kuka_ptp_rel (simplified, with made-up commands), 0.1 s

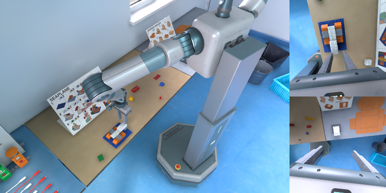R joints -4 124 8 123 121 -75 33, 412 -438 551, 0 0 -100, 0 -100 0, 128. L joints 53 88 -114 123 -136 43 -20, 239 506 86, 0 0 -100, 97 25 0, 41. Torso joints 887. Base. Camera -468 846 1168, 54 -40 -74, -59 -80 0

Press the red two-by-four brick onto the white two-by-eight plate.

R: PTP_REL {A1 0.07, A2 -0.03, A3 -0.04, A4 0.03, A5 -0.01, A6 -0.02, A7 0.00}
L: PTP_REL {A1 3.58, A2 -3.51, A3 -2.25, A4 0.21, A5 0.27, A6 2.25, A7 2.82}
L: GRIP(47.4)
